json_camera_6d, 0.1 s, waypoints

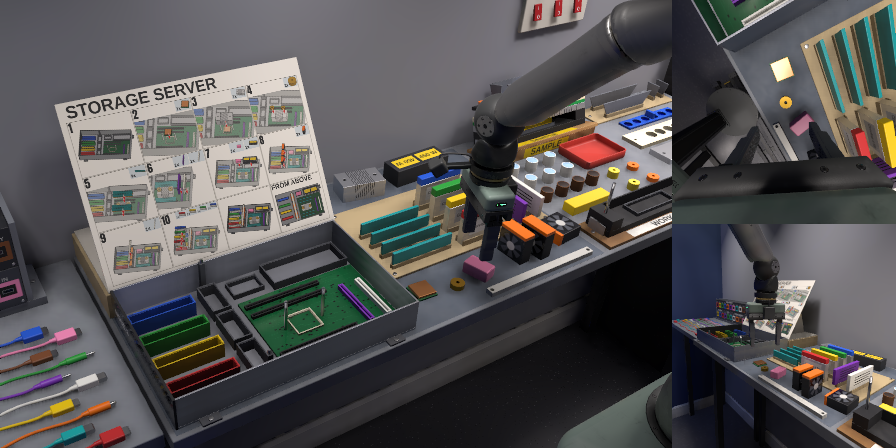R 237 26 1241, -4 82 57, -21 -57 80, 70. Camera 825, 4 -82 -57
{"arm": {"position": [0.237, 0.026, 1.241], "rotation": [-0.978, 0.085, -0.193, -0.206, -0.568, 0.796], "gripper": 0.070}}

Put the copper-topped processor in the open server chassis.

{"arm": {"position": [0.215, 0.042, 1.244], "rotation": [-0.958, 0.130, -0.254, -0.283, -0.559, 0.780], "gripper": 0.070}}
